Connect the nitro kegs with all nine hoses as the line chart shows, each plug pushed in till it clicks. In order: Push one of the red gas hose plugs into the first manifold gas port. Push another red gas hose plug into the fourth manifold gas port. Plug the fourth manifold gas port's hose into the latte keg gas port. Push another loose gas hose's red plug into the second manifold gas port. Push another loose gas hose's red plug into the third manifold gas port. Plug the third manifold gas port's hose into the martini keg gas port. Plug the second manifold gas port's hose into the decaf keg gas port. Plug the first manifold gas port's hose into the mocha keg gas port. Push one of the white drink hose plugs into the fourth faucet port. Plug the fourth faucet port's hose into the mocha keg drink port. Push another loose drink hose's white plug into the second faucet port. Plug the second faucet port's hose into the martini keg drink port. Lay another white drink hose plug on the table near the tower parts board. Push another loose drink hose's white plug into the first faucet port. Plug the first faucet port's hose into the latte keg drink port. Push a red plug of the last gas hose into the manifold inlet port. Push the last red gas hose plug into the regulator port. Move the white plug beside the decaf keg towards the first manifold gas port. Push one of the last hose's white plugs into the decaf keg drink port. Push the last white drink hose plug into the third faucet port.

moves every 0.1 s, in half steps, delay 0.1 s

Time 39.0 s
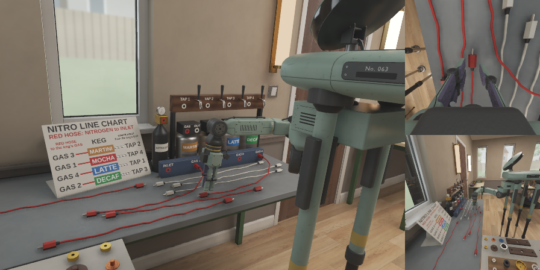C514 R508620502488599493452500588029e603560527

R498536501
R500524500
R500510500
R500504500
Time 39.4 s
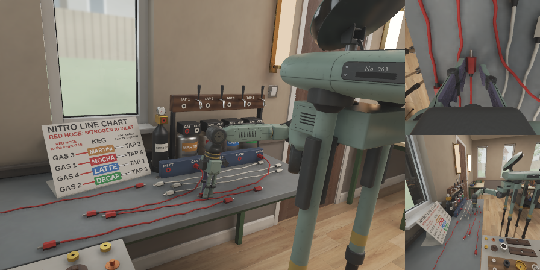C514 R507627503488599493452500588029e603564527

hold
hold
R500502500501500502471
hold
hold
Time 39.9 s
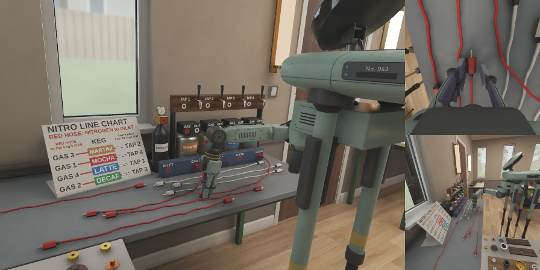C514 R507628503488599493452500588028e603564527

hold
hold
hold
hold
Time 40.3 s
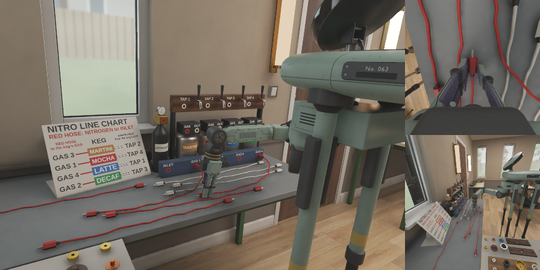C514 R507628503488599493452500588020e603565527

hold
R500494503e498490501
R500478503500502500500
R502450509500506500500
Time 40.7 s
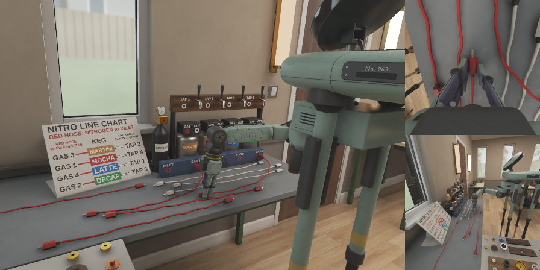C514 R507627503488599493452500588019e603564527

R501422519500510500500
R503406535499520498500e514448495
R506402555499530498500e511444492
R507404570500538500500e514448489
